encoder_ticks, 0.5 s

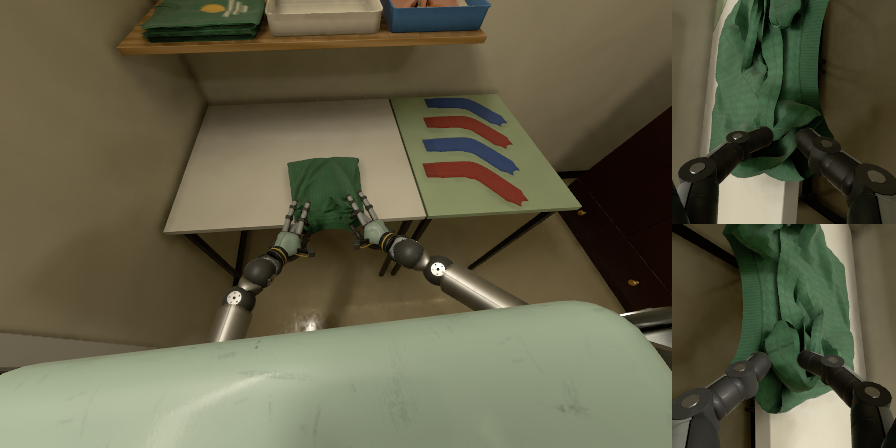R joints -4 41 -37 109 -2 -17 47, 519 -110 789, 74 51 -44, 50 1 86, 20, tips 0 -20 145, 23 103 129, 0 18 147, -23 103 129. L joints -17 5 -11 108 -23 -26 18, 512 46 785, 75 -50 -44, -51 0 -86, 17, tips 0 18 145, 23 -103 129, 0 -16 146, -23 -102 129. Torso joints 745. Base. Head -6 59. Camera 120 -8 1456, 51 -6 -86, -11 -99 0
2001,2511,1624,3291,2023,1856,2588,20,0,-20,145,23,103,129,0,18,147,-23,103,129,1852,2110,1926,3276,1791,1758,2253,17,0,18,145,23,-103,129,0,-16,146,-23,-102,129,745,0,0,2048,1976,2717

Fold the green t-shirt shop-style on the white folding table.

1953,2538,1632,3339,2048,1847,2585,20,0,-20,146,23,103,129,0,18,147,-23,102,129,1801,2120,1927,3327,1794,1753,2255,17,0,19,145,23,-103,129,0,-16,146,-23,-102,129,745,0,0,2048,1976,2717
